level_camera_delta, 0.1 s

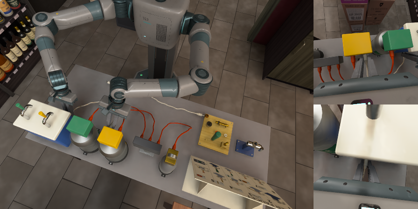R -464 997 419, -6 95 -32, -94 5 32, 15. L -188 854 305, -26 93 -25, -93 -17 32, 15. Base. Camera 1081, 4 90 44, 100 -4 0

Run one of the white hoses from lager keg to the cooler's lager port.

R493499481494500502485 L494499481495499503485 B500500500
